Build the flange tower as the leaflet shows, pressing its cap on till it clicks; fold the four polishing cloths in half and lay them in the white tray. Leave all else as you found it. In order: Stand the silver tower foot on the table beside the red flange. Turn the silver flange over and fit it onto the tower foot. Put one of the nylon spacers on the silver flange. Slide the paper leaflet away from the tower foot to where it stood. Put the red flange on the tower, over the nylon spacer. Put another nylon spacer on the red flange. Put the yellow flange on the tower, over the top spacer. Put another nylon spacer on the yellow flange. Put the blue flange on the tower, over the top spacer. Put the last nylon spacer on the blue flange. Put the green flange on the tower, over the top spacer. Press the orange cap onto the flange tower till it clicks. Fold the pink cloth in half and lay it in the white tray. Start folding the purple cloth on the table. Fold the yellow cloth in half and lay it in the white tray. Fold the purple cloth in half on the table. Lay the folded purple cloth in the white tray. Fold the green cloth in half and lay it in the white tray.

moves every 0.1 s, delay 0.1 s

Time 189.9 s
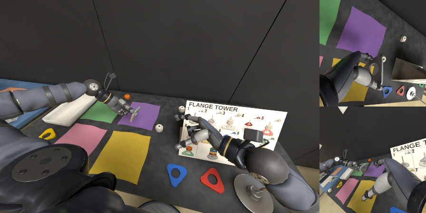C542 R515578307408535515514495599096t515488623i524605624m506606625r490540566l479539560e610604231 L466601352582540460507422437088t515504625i523402626m506402626r490457556l478458551e377547294 E530542

R477511512501503513500 L504495486496499492500e496501490
R477511511500503514500 L504495487496498493500
R477511511500503514500 L505494487495498493500
R478511512500503513500 L505495486495499493500
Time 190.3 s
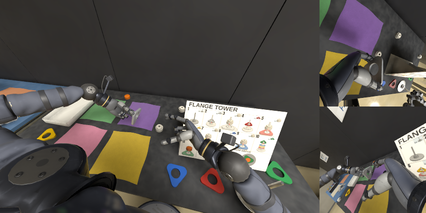C542 R505582312403515519519497598096t515488623i524605624m506606625r490540566l479539560e595618230 L468598346587528460500418442088t515504625i523402626m506402626r490457556l478458551e376547290 E530542

R480511512500503513500 L505495486496499493500
R483511512500503513500 L504494486496499493500
R487511512501503514500 L504494487496499493500
R490511512501503514500 L505495486496499493500
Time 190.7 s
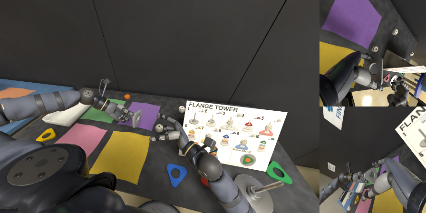C542 R496586318403496523523501597096t515488623i524605624m506606625r490540566l479539560e579628227 L470596340590516460492415448088t515504625i523402626m506401626r490457556l478458551e374546286 E530542

R491511512500503513500 L505495486496498493500
R491510512500503513500 L505495486495498493500
R491510512500503513500 L505494487495499493500
R491510512500503513500 L505495487496499493500
